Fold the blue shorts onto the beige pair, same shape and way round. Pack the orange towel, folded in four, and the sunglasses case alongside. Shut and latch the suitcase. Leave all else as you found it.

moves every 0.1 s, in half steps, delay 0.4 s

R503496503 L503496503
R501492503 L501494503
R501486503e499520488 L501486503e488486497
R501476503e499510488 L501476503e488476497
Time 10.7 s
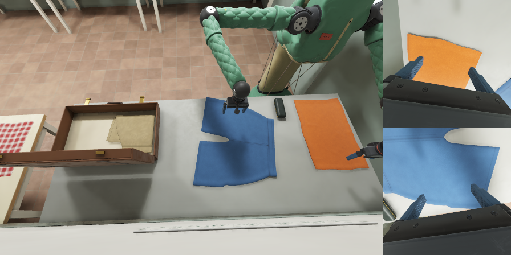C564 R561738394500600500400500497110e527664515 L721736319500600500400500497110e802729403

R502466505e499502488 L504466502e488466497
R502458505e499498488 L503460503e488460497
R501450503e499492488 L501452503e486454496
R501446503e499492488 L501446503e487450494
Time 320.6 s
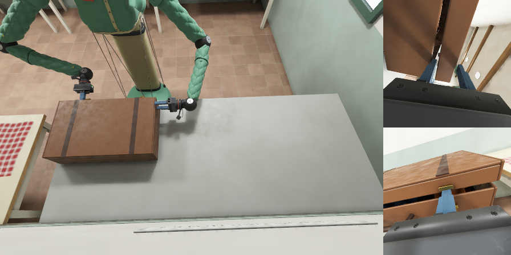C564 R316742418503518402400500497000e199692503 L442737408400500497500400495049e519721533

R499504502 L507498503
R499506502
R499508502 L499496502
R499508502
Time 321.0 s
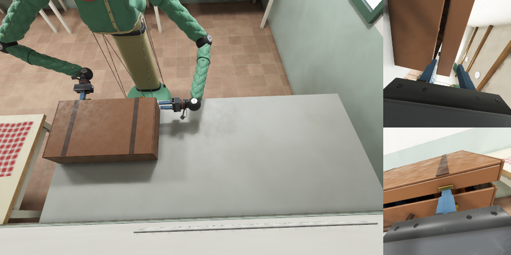C564 R316743418503517402400500497000e199692503 L447737408400500497500400495049e520720534

R499506502
R499506502
R499506502
R499504502
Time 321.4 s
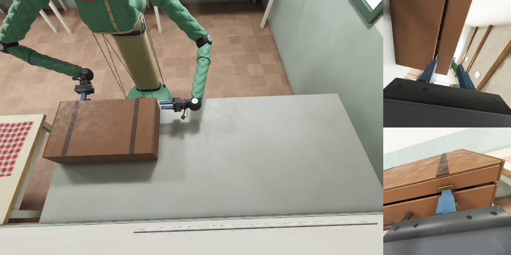C564 R316745419503517402400500497000e200693503 L447737408400500497500400495049e520720534

R499502502
R499502502e504500491
R499502502
R499502502
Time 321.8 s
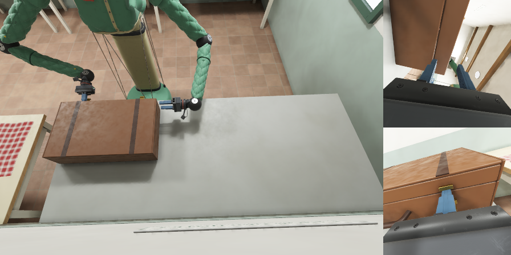C564 R316747419503517402400500497000e200694504 L447737409400500497500400495049e520720534

R500504504
R498502504
R498502504
hold
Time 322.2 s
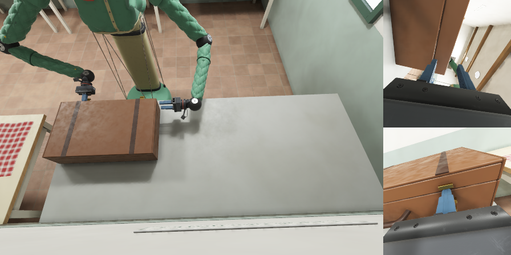C564 R316748418503517402400500497000e200694503 L447737408400500497500400495049e520720534

hold
hold
R499496508
R498496519
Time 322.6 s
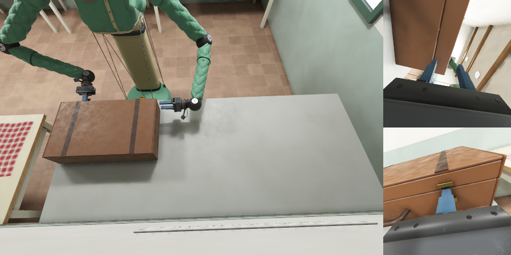C564 R316749419503517402400500497000e201694503 L447737409400500497500400495049e520720534

R497496530
R498496539
R498496543e496498509
R498498548499500502500
R499500550
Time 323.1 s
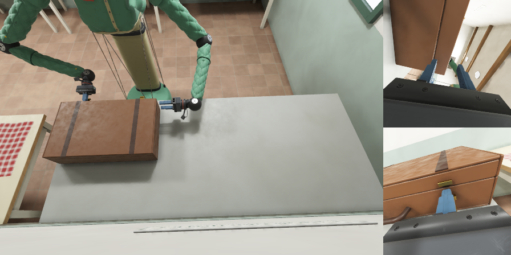C564 R316748422503517402400500497000e200694505 L447737408400500497500400495049e520720534

R498504552
R497510545
R498520534
R497534521e508512501
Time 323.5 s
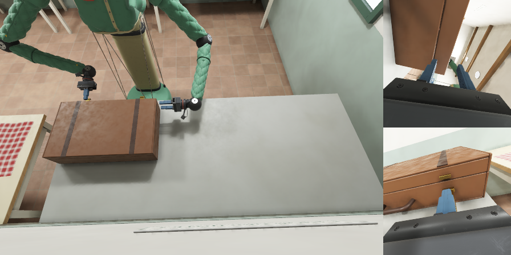C564 R315748432503517402400499497000e199694509 L447737408400500497500400495049e520720534

R497544512e512516497
R500544500e513518495
R501540489e515518491
R499526478
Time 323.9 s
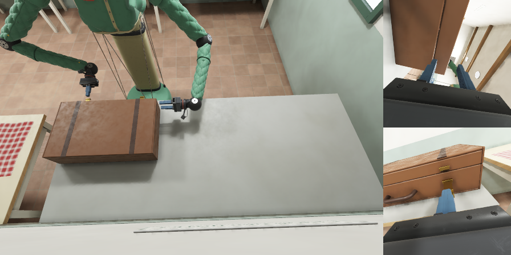C564 R315753440503517401400499497000e199696512 L447737409400500497500400495049e520720534

R501512470
R501500474
R500492485
R498484495
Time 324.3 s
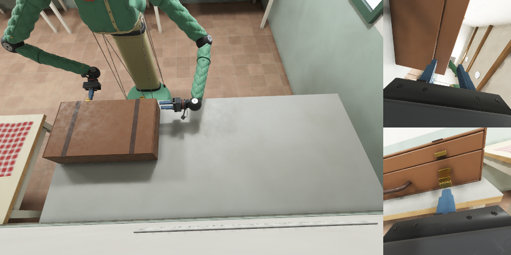C564 R315762437503517401400499497000e202699511 L447737408400500497500400495049e520720534

R498476504
R499472506
R500470504
R500468500e493486490
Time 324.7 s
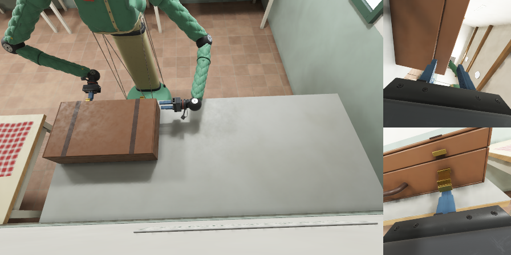C564 R315761433503517401400499497000e202699510 L447737408400500497500400495049e520720534

R499468497
R499468493
R500470491500500500500
R499472488
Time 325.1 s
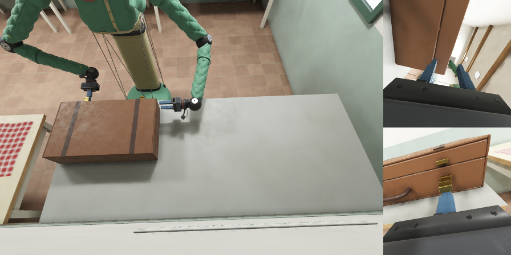C564 R315755434503517402400499497000e200696509 L447737409400500497500400495049e520720534

R500474487
R500476485
R501480483
R499486482
